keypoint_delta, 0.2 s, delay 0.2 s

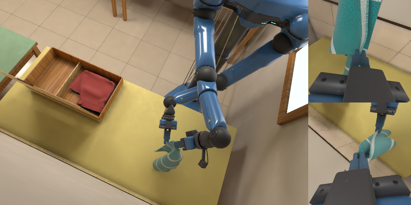R 184 847 158, -48 87 5, 85 45 28, 5. L 166 1069 212, -7 31 -95, -100 0 7, 3. Base. Camera 1403, 8 92 39, 100 -9 0

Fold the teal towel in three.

R500500500504502502496498499 L500500500505500500496500501 B500500500
